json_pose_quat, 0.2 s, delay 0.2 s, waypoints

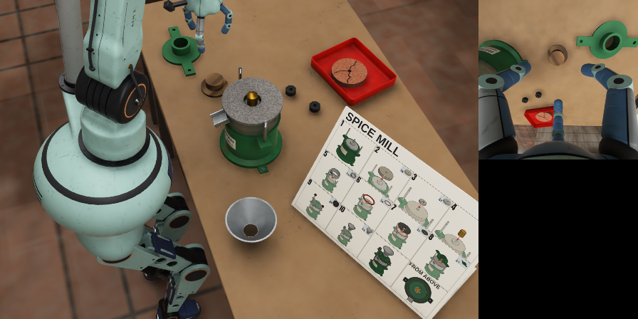R 253 229 209, 1 -1 -100, 50 86 -1, 86, tips 0 -56 147, 42 24 147, -43 25 147. Base. Camera -63 -894 1275, 20 54 -82, 94 -34 0
{"arm": {"position": [0.253, 0.229, 0.209], "rotation": [0.005, 0.261, 0.965, -0.004], "gripper": 0.086, "thumb": [0.000, -0.056, 0.147], "index": [0.042, 0.024, 0.147], "middle": [-0.043, 0.025, 0.147]}, "base": [0.000, 0.000, 0.000]}

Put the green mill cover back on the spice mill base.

{"arm": {"position": [0.236, 0.316, 0.169], "rotation": [0.001, 0.260, 0.966, 0.002], "gripper": 0.062, "thumb": [0.000, -0.045, 0.146], "index": [0.033, 0.019, 0.146], "middle": [-0.033, 0.019, 0.146]}, "base": [-0.001, 0.000, 0.000]}
